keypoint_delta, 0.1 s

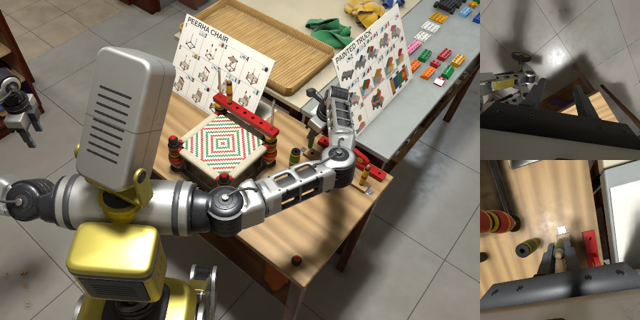R 247 1068 958, -19 97 18, 67 -1 75, 18. L -609 957 850, 0 100 0, 1 0 100, 54. Base. Camera 1899, 0 78 62, 100 0 0

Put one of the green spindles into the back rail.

R467457507512499513489500487 L500500500 B500500500
